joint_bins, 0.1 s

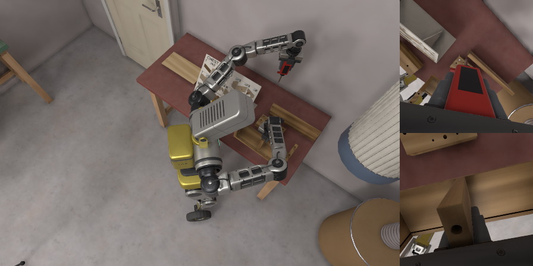R joints 97 -2 -109 80 -79 73 36, 414 77 171, 0 0 -100, 69 -72 0, 18. L joints 120 37 -105 47 104 -110 82, 536 367 440, -2 2 -100, 96 -29 -2, 42. Torso joints 477. Base. Camera -17 -509 1580, 4 43 -90, 99 -12 -2

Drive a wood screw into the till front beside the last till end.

128 129 129 129 127 129 119 0 128 128 128 128 128 128 128 74 128 128 128 128
